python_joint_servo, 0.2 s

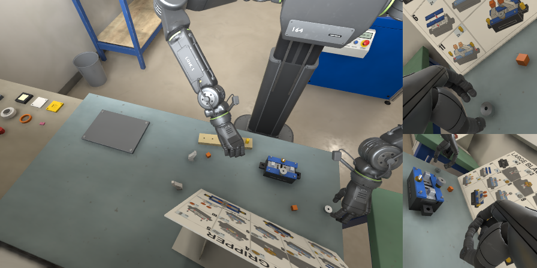R joints 98 52 -132 105 42 -7 49, 525 -159 79, 13 18 -98, 69 69 22, 0, tips 15 34 90, 17 43 91, 6 36 58, -9 35 51, -18 34 47. L joints 91 35 -124 91 43 -42 86, 594 164 41, 0 0 -100, -100 3 0, 32, tips 12 -17 104, 20 -62 105, 5 -61 105, -8 -34 55, -18 -33 50. Torso joints 784. Base. Camera 855 -163 677, -52 -17 -84, -30 95 -1
right.servo_j([1.703, 0.903, -2.295, 1.834, 0.735, -0.115, 0.854])
right.gripper.move(0.000)
right.move_thumb(0.015, 0.034, 0.090)
right.move_index(0.017, 0.043, 0.091)
right.move_middle(0.006, 0.036, 0.058)
right.move_ring(-0.009, 0.035, 0.051)
right.move_little(-0.018, 0.034, 0.047)
left.servo_j([1.584, 0.607, -2.169, 1.593, 0.753, -0.742, 1.503])
left.gripper.move(0.032)
left.move_thumb(0.012, -0.017, 0.104)
left.move_index(0.020, -0.062, 0.105)
left.move_middle(0.005, -0.061, 0.105)
left.move_ring(-0.008, -0.034, 0.055)
left.move_little(-0.018, -0.033, 0.050)
torso.move(0.784)
base.move(0.000, 0.000, 0.000)

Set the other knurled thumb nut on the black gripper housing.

right.move_thumb(0.014, 0.035, 0.089)
right.move_index(0.017, 0.042, 0.090)
left.servo_j([1.538, 0.577, -2.160, 1.553, 0.720, -0.736, 1.527])
left.move_thumb(0.013, -0.017, 0.104)
